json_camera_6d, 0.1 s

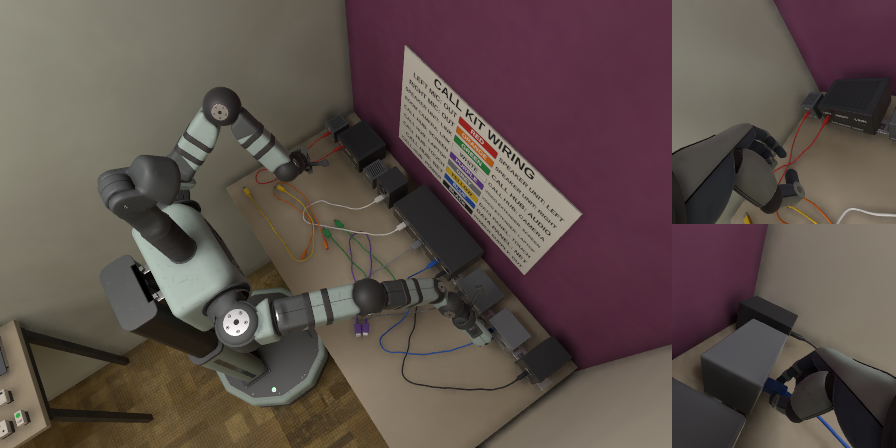R 447 319 1311, 47 17 86, 45 79 -41, 4, tips 9 30 103, 12 56 106, 5 38 52, -9 36 47. L -85 -190 1430, 29 35 89, 25 87 -42, 10, tips 14 -23 91, 15 -55 92, 6 -37 62, -9 -34 55. Base. Camera 1411, -9 -42 -91
{"right": {"position": [0.447, 0.319, 1.311], "rotation": [0.756, -0.584, -0.298, 0.454, 0.794, -0.405], "gripper": 0.004, "thumb": [0.009, 0.030, 0.103], "index": [0.012, 0.056, 0.106], "middle": [0.005, 0.038, 0.052], "ring": [-0.009, 0.036, 0.047]}, "left": {"position": [-0.085, -0.190, 1.430], "rotation": [0.926, -0.341, -0.164, 0.246, 0.872, -0.423], "gripper": 0.010, "thumb": [0.014, -0.023, 0.091], "index": [0.015, -0.055, 0.092], "middle": [0.006, -0.037, 0.062], "ring": [-0.009, -0.034, 0.055]}, "base": [0.000, 0.000, 0.000]}

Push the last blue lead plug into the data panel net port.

{"right": {"position": [0.445, 0.318, 1.310], "rotation": [0.761, -0.582, -0.287, 0.456, 0.794, -0.401], "gripper": 0.005, "thumb": [0.009, 0.029, 0.103], "index": [0.012, 0.054, 0.105], "middle": [0.005, 0.038, 0.052], "ring": [-0.009, 0.036, 0.047]}, "left": {"position": [-0.086, -0.190, 1.429], "rotation": [0.925, -0.341, -0.165, 0.246, 0.872, -0.423], "gripper": 0.010, "thumb": [0.014, -0.023, 0.091], "index": [0.015, -0.055, 0.092], "middle": [0.006, -0.037, 0.061], "ring": [-0.009, -0.034, 0.055]}, "base": [0.000, 0.000, 0.000]}
